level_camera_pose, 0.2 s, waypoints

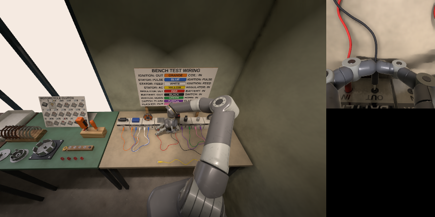R 64 874 625, -2 100 -5, -100 -2 -1, 0, tips 0 -19 157, 30 124 157, 0 1 160, -30 126 156. Base. Camera 906, 0 68 73, 100 0 0
R516719406498600495400498499000t500500500i500500500m500500500r500500500 B500500500

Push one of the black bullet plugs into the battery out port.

R516719408499600495400498498000t500515491m500477481
